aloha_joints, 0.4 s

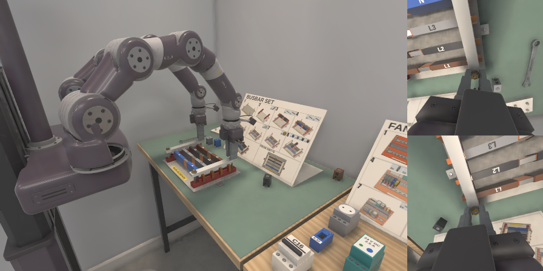R joints -10 46 26 68 0 39 -163, 534 -102 945, 0 0 -100, 12 99 0, 21. L joints -6 54 10 80 0 37 165, 536 142 945, 0 0 -100, 37 93 0, 21. Torso joints 808. Base. Camera 33 -725 1361, 48 79 -38, 84 -53 -6
[-0.100, 0.934, 0.170, 1.394, -0.006, 0.641, 2.872, 0.22, -0.182, 0.810, 0.452, 1.182, 0.004, 0.689, -2.844, 0.22, 0.808, 0.000, 0.000, 0.000]

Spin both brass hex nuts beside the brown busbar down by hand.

[-0.099, 0.929, 0.173, 1.400, -0.007, 0.633, 2.855, 0.07, -0.181, 0.810, 0.452, 1.182, 0.005, 0.689, -2.829, 0.07, 0.808, 0.000, 0.000, 0.000]
